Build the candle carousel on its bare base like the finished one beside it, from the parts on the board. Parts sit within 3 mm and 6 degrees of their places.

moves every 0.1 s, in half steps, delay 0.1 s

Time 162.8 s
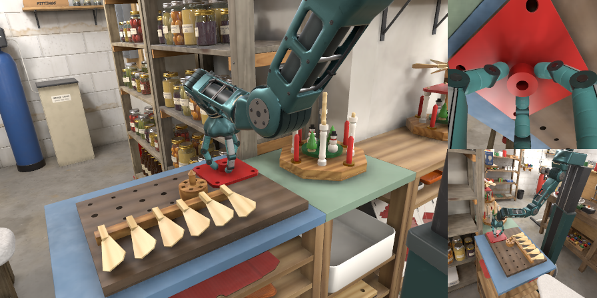C521 R496592453500600500439500421034t500473652i521512653m478512653e523537385

Rt500504500i500500499m500500499
Rt500503499i493496497m507496497
Rt500511494i482490491m518490491
Rt500518491i473485485m527485485
Rt500520490i472484483m528484483
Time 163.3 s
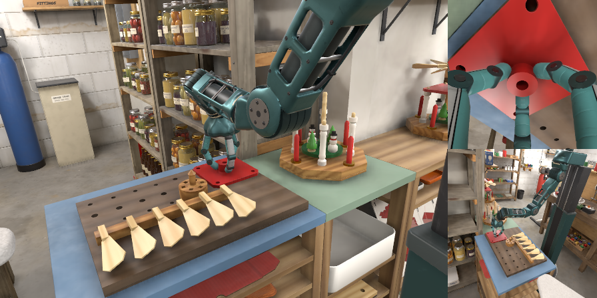C521 R496592453500600500439500421031t500476652i520512653m480512652e523537385

R504488500
R508470501
R525452505
R549436509
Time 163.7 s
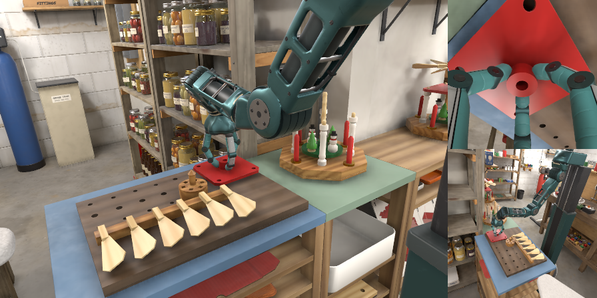C521 R496590453500600500439500421029t500477651i519511652m481511652e523537385

R570428510500502500500
R576424514
R578424513498502498500
R578424513498502498500
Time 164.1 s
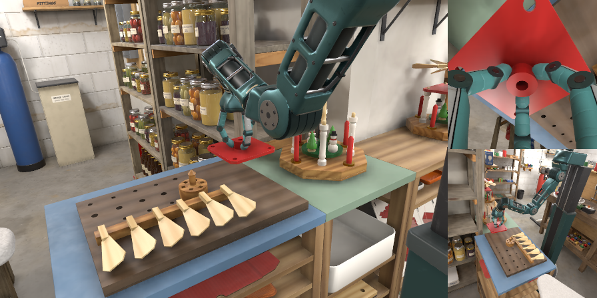C521 R509575456500600500439500421029t500477651i519511652m481511652e528538386

R578424515500502498500
R578426515500502498500
R578426513500502500500
R578424513500502500500
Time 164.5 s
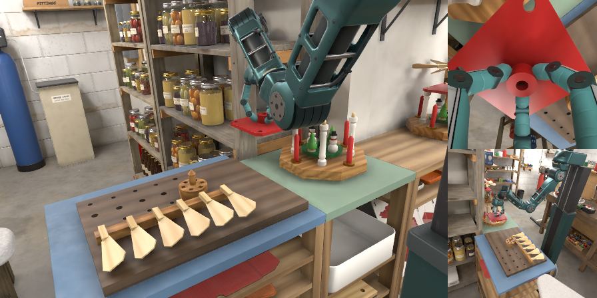C521 R526559459500600500437500422029t500477651i519511652m481511652e533536392

R580424515
R580428515500502498500
R585440521
R592460528500500500500
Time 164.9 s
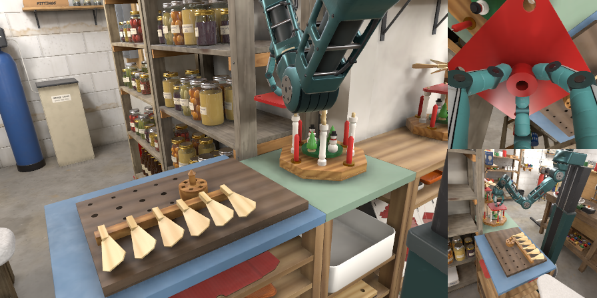C521 R544543462500600500436500423029t500477651i519511652m481511652e540530401

R592480532
R586494535500498500500
R568506529
R540516516502498500500
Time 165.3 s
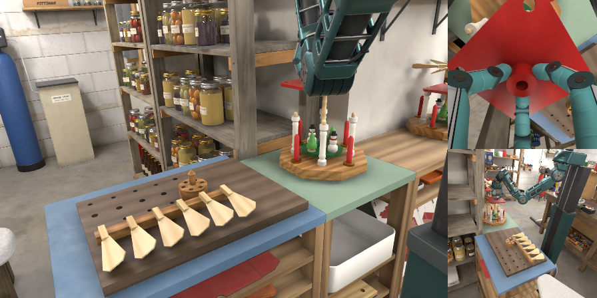C521 R563537469500600499437500423029t500477651i519511652m481511652e551525408

R515516506
R502508502
R500502500
hold
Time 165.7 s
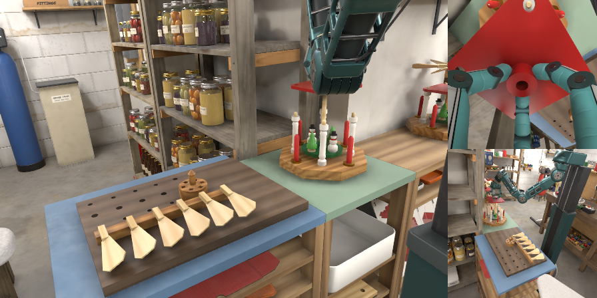C521 R568540471500600500438500422029t500477651i519511652m481511652e554525407

hold
R500510498498504502500
R500522498498506502500
R500526498
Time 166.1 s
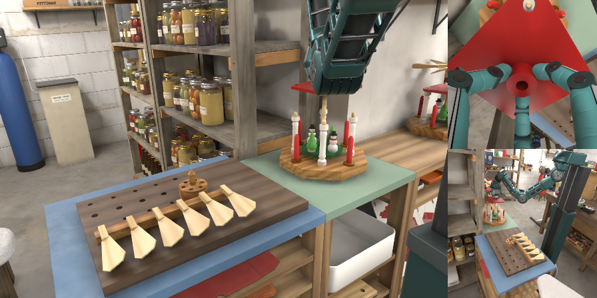C521 R568541471499600500437500423029t500477651i519511652m481511652e554525407

R500524500500502500500
R500530500
R500538500
R500544500
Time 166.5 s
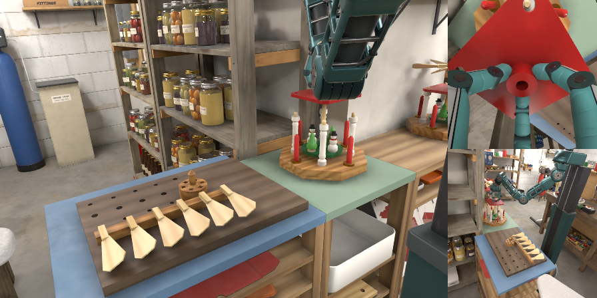C521 R569547471499600499435499424029t500477651i519511652m481511652e554528404

R498546500
R498540498
R500528498
R500522500
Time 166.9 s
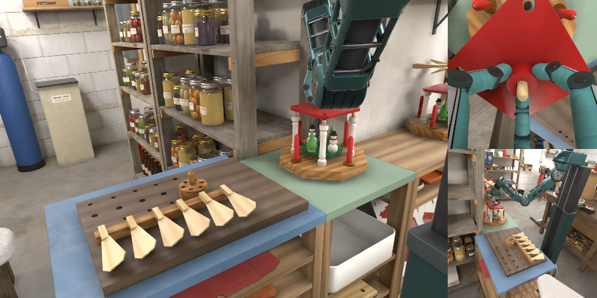C521 R568557471499600499435499424029t500477651i519511652m481511652e553531401

R500520500
R500512500
Ri473486484m527486484
Ri473486484m527486484
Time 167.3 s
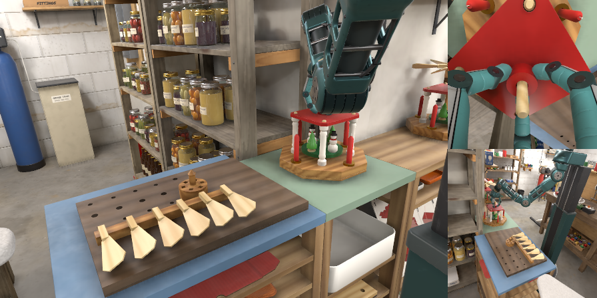C521 R568561471499600499435499424029t500477651i519511652m481511652e553533399

Ri472486484m527486484
R500500500t500515493i479489489m521489489
Rt500505498i492496497m508496497
Rt500499500i501500500m499500500
Rt500499500
Rt500498500i501501500m499501500
Rt500498500i502501500m499501500
Rt500495500i505503500m495503500
Rt500495500i506503499
Rt500497501i506503500
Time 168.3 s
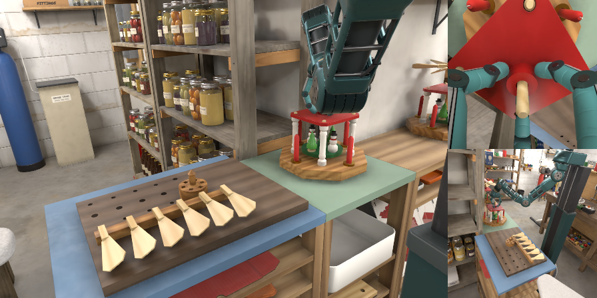C521 R568561471499600499435499424039t500472652i523514653m476514653e553532399

Ri503502500
R500498500i501500500
R500480500i499499500
R500460500
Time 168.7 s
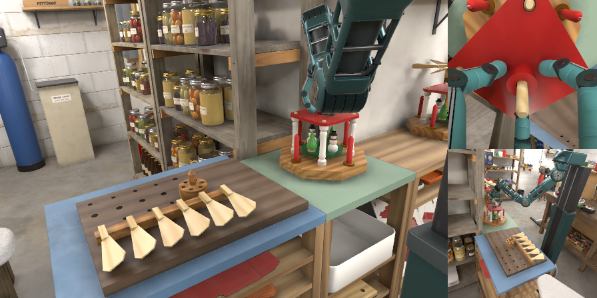C521 R568560471499600499435499424045t500470653i527516652m474515653e553533399

R500446500
R498440500
R492444499500498500500
R479452496500496500500
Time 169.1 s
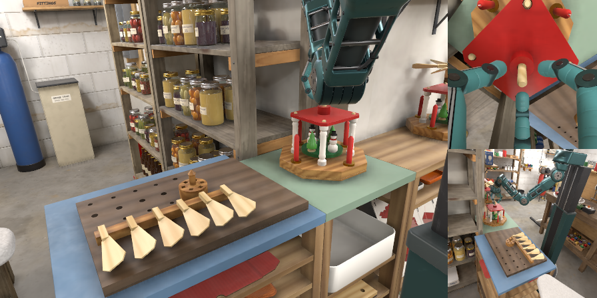C521 R568549471499600500435499424044t500470653i526515652m474515653e553529403

R450470488500492500500
R421486479500486500500
R407508464498484500500
R404522454500484500500
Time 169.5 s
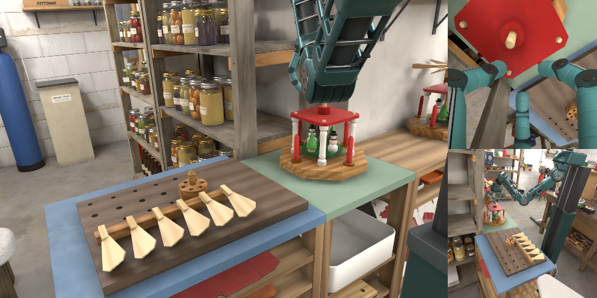C521 R556543468499600500441500419044t500470653i526515652m474515653e549528404

R406532448500484500500
R408534448500486500500
R408534448498486500500
R408534448498484500500
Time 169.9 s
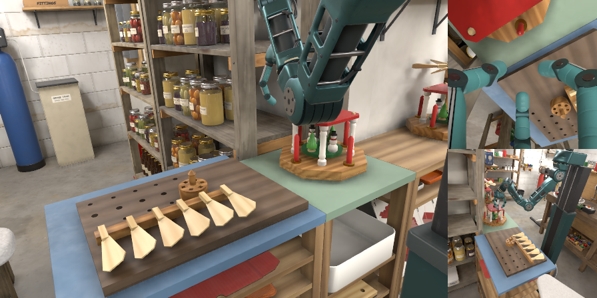C521 R536550456500600500451500413044t500470653i526515652m474515653e539535394

R406534448500484500500
R408534448500486500500
R408534448500486502500
R408532448500486502500
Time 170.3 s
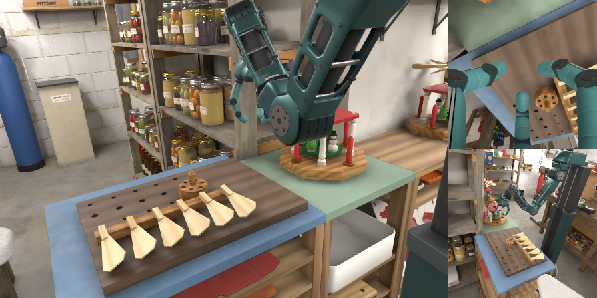C521 R516558445500600500461500408044t500470653i526515652m474515653e532540384

R408532448500484500500
R408534450498484500500
R408536448498486500500
R410536450500486502500
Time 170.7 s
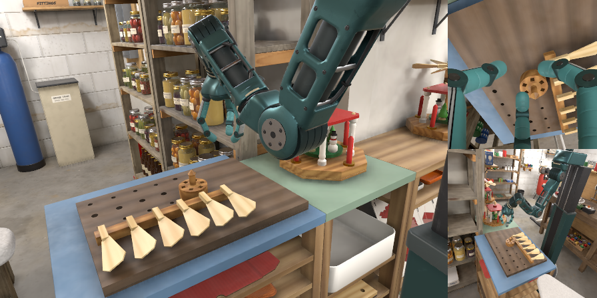C521 R495565434500600500472500404044t500470653i526515652m474515653e527543375

R414534453500486502500
R425534458500488502500
R450532471500492500500
R476530487
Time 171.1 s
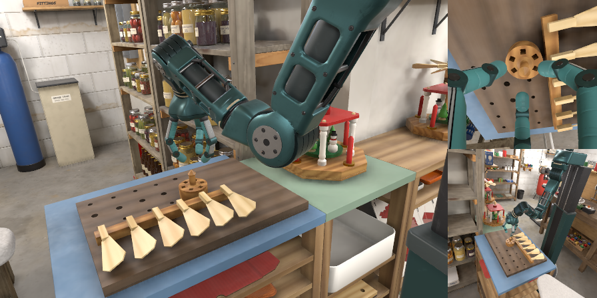C521 R478572424500600500481501402044t500470653i526515652m474515653e522543369

R492518497
hold
hold
hold
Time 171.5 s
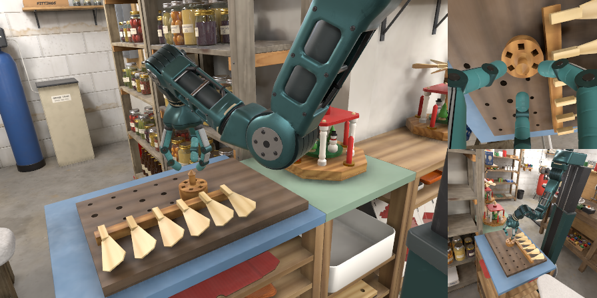C521 R476576423501600500481500402044t500470653i526515652m474515653e521543368

R500512500500498502500
R500526500
R502534500
R502534500
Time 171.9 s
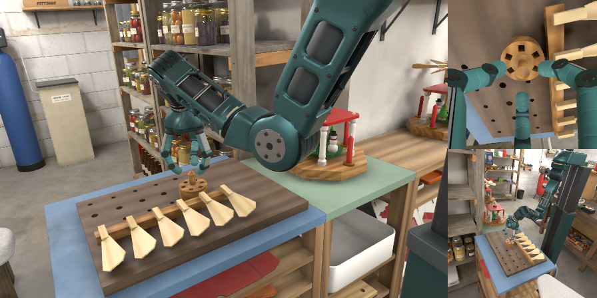C521 R476579423500600500482500402044t500470653i526515652m474515653e522544367

R500528500
R500522500
R500512500
hold
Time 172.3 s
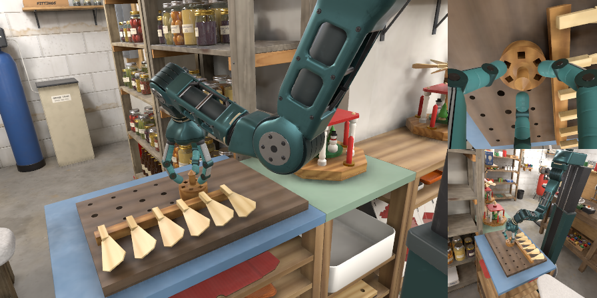C521 R476585423500600500482500402044t500470653i526515652m474515653e524544366

hold
R500500498t500504500i498499500m503498500
Rt500506500i496498500m505497500
R500500500
Rt500506500i496498500m505497500
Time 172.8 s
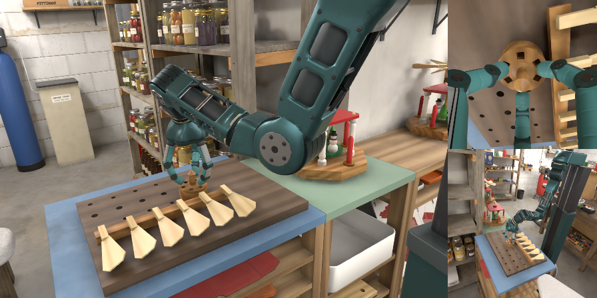C521 R476585423500600500482500402037t500474653i524514652m477513653e524544366

Rt500506500i496498500m505497500
Rt500506500i496498500m505497500
Rt500506500i496498500m505497500
Rt500506500i496498500m505497500
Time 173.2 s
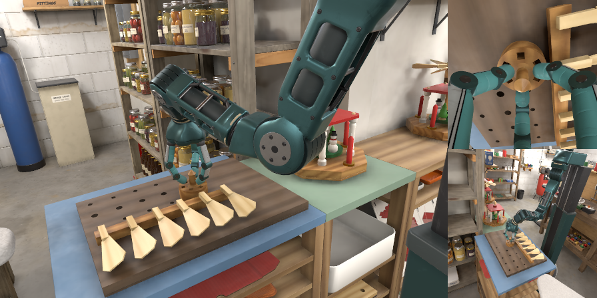C521 R476585423500600500482500402025t500481653i520511652m482510653e524544366

Rt500506500i496498500m505497500
Rt500506500i496498500m505497500
Rt500506500i496498500m505497500
Rt500500499i496498500m501499499
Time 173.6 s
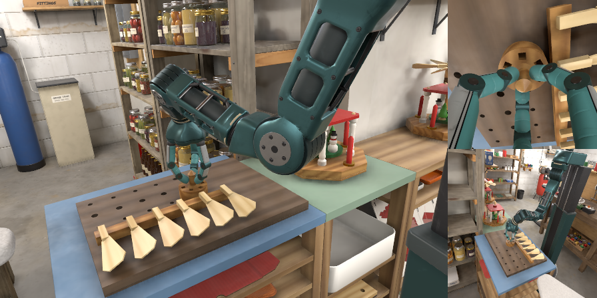C521 R476585423500600500482500402014t500487653i516509652m487508653e524544366

Rt500502499i499500500m503499499
Rt500510495i490494494m512493493
Rt500518491i481489488m521488487
Rm521488487
R500498500
R499488506500496500500
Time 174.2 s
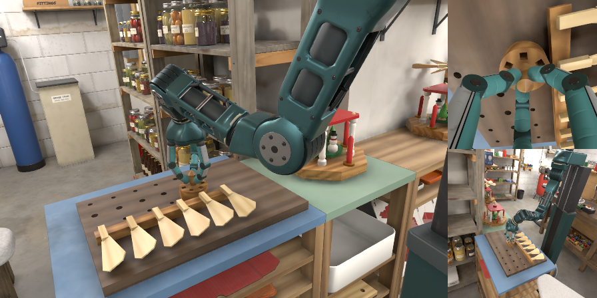C521 R476585423500600500482500402010t500490652i514508652m489507653e524544366

R498478514500492500500
R495482527500482500500
R492492537500474500500
R489500546500470500500t500517490i479488486m522487485
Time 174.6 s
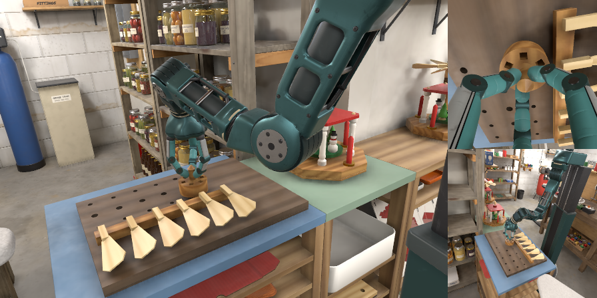C521 R476582426500600500489500401010t500490652i514508652m489507653e523544368

R489500549500468502500t500519489i477486484m524486483
R490498551500466502500t500521488i474485482m527485481
R490498551500466500500m527485480
R489498549500468500500t500520488
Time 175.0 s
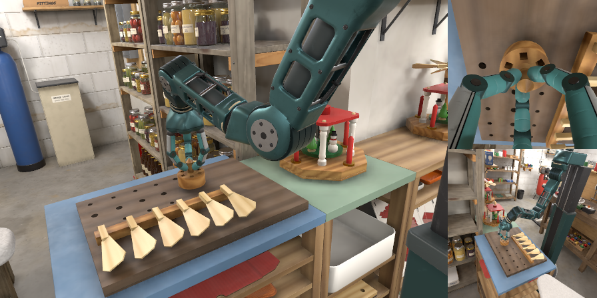C521 R474582436500600500513500401009t500490652i514508652m489506653e521541374

R489500546502468502500
R492504539502472502500
R493506531500480500500
R496514519500488500500
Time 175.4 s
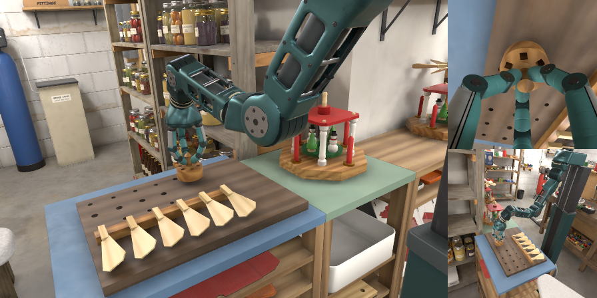C521 R471582446500600500536500407009t500490652i514508652m489506652e520538381

R499518506
R502514500
hold
hold
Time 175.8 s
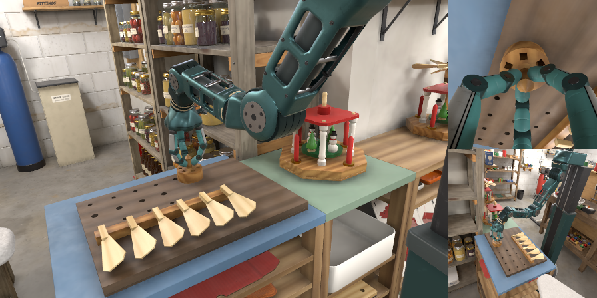C521 R471585449500600500541500409009t500490652i514508652m489506652e520537382

hold
Rt500515491i480489487m521489486
Rt500505497i493496496m507496496
Rt500499500i501500500m499500500
Rt500499500
Rt500498500i501501500m499501500
Rt500498500i502501500m498501500
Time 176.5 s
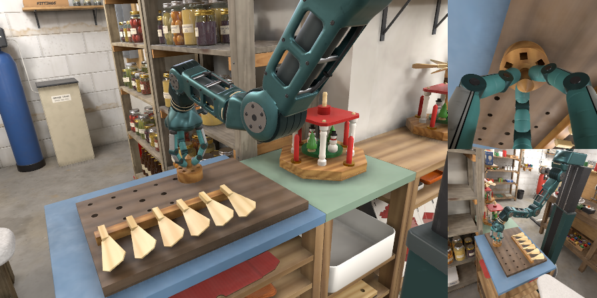C521 R471585448500600500540500409013t500488652i516509652m487507653e520537382

Rt500493500i505503500m495503500
Rt500487500i510506500m490506499
Rt500489500i508504500m492505500
Ri504502500m495503500
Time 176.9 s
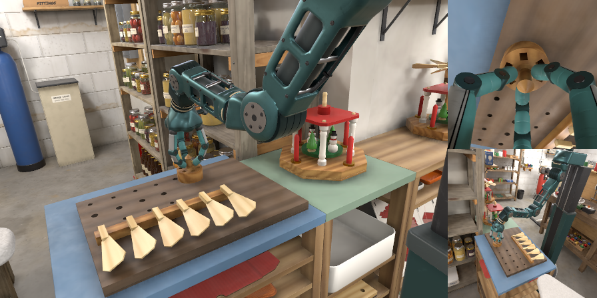C521 R471585448500600500540500409024t500482652i520512652m483510653e520537382

Ri499499500
hold
R498496500
R498480500
R500462500
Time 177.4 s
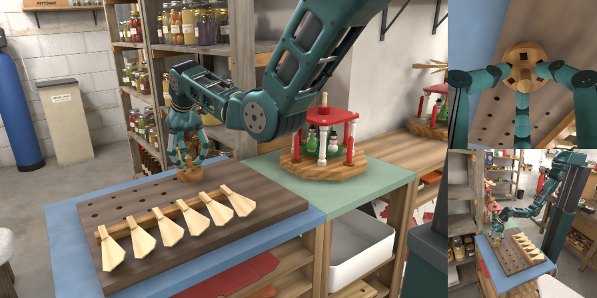C521 R471585448500600500540500409034t500475652i523513652m478513653e520537382

R500454496
R495456489
R484472468502498500500
R471488443502496502500
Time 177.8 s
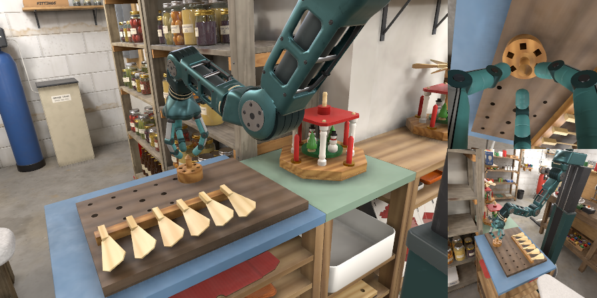C521 R470577447500600500540500409034t500475652i522513652m478513653e519536383

R463500418504496502500
R457502404504496502500
R455506400504496502500
R453506401504494502500
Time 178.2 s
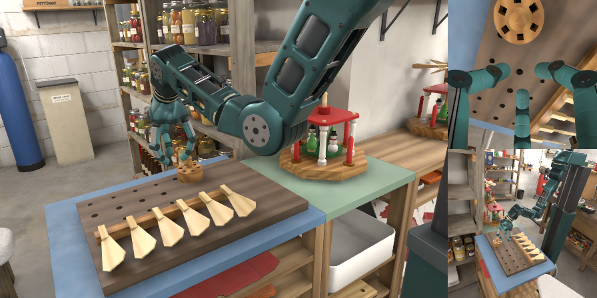C521 R463575431498600503543503410034t500475652i522513652m478513653e519540373

R454506398504494502500
R455506400504496504500
R455506400504496504500
R452506399504494502500
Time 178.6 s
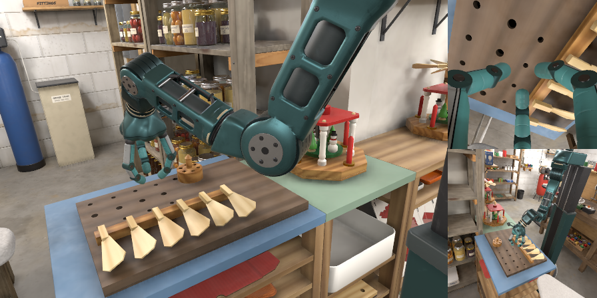C521 R453577410496600507546508412034t500475652i522513652m478513653e518543362

R452508399504494502500
R455508402504496504500
R460508412502496504500
R466510427502496502500
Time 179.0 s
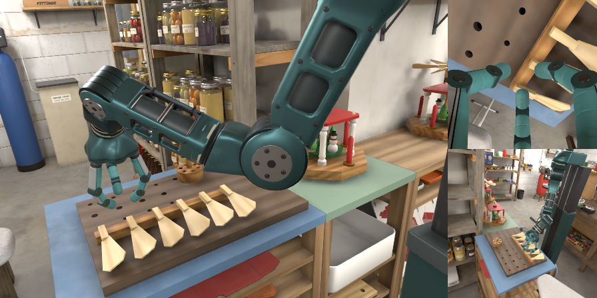C521 R443578388494599511549512414034t500475652i522513652m478513653e516544353

R479518454
R490522479
R497516494
hold
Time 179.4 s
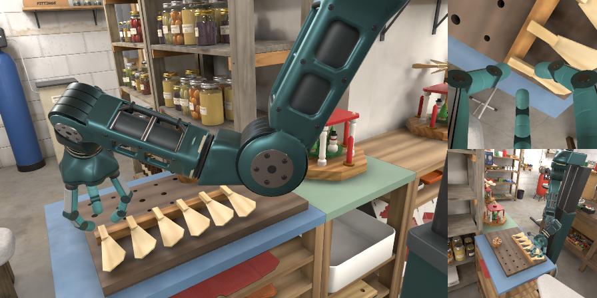C521 R438581377493599512551514415034t500475652i522513652m478513653e514543349

hold
hold
Rt500512500i498499500m501499500
Rt500521492
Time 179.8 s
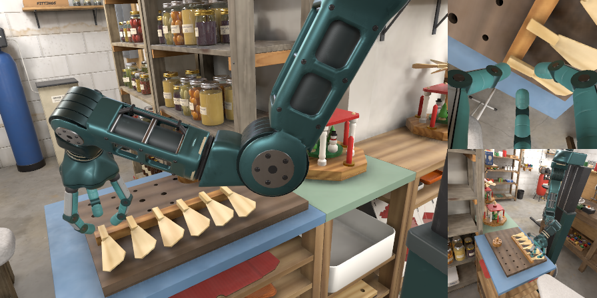C521 R438582377493599512551514415034t500475652i522513652m478513653e515543349

R500500500t500527484
Rt500526482
Rt500522481
Rt500517484
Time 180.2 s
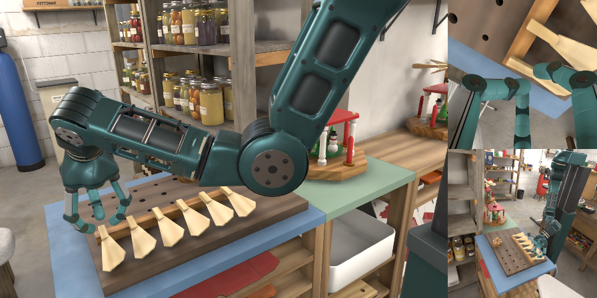C521 R438582377493599512551514415019t500506637i521512652m479512653e515543349

Rt500515485
Rt500513483
Rt500510483
Rt500506490
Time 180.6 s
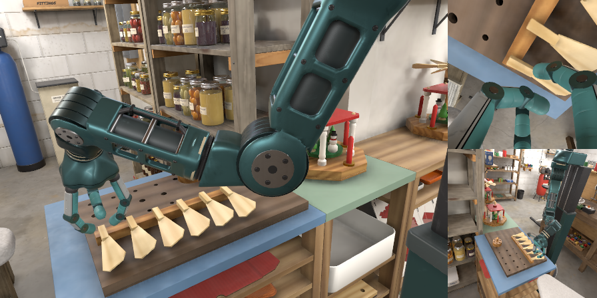C521 R438582377493599512551514415032t500525617i520512652m479512653e515543349

Rt500502493
Rt500501495
R500502500t500500496
R500520500t500500499
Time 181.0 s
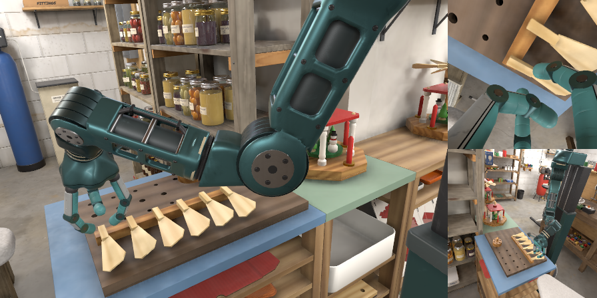C521 R438582377493599512551514415035t500529606i520512652m479512653e515543349

R498538502
R500542502502498502500t500500501
R500536500
R500522498500500500500
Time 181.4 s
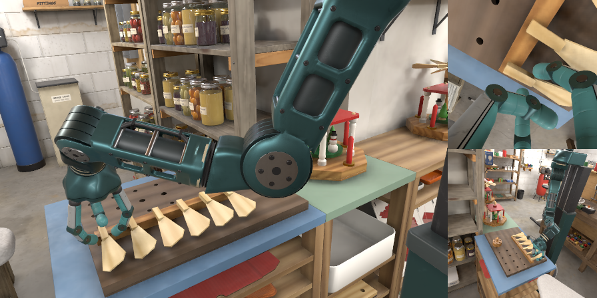C521 R438590377493599513551515415035t500529606i520512652m479512653e516544349

R500506500
hold
hold
R500500500i493496501m508495500
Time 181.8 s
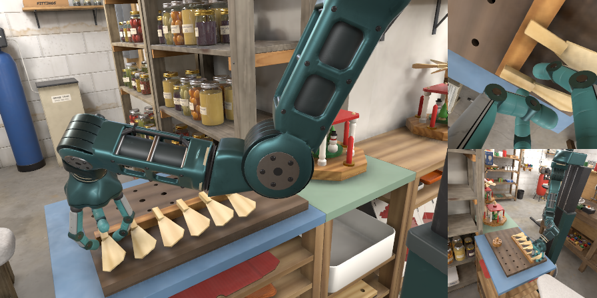C521 R438591377493599512551514415034t500529606i520512652m479512653e516544349

Ri492495500
Ri491495499m509495499
Ri489494497m511494497
Ri489494496m512493495
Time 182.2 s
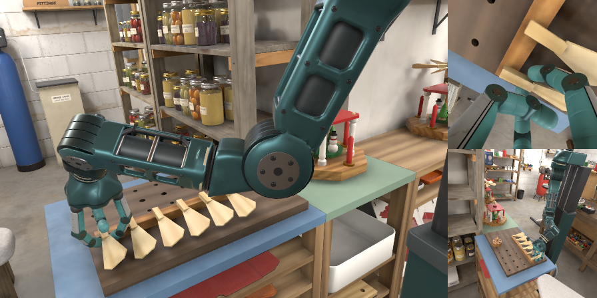C521 R438591377493599512551514415024t500529606i514508653m486508653e516544349

Ri489494496
Rm509495496
Ri489494495m509496496
Rm509496496
